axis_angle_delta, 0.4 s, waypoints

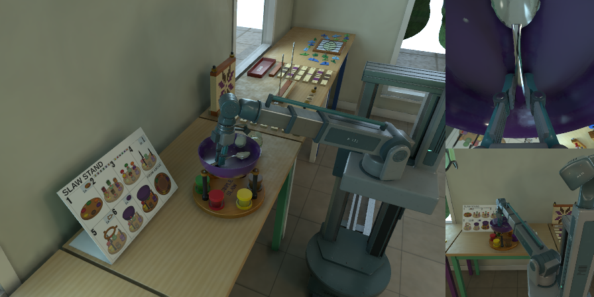R 392 -568 184, 12 -10 -99, 60 80 0, 12. Base. Camera 1331 -120 971, -74 -35 -58, -43 91 0

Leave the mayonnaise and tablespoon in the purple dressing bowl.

position: 0.0 0.0 0.0; rotation: -0.39 -0.92 0.03 0.1; gripper: 3.4
base: 0.0 0.0 0.0
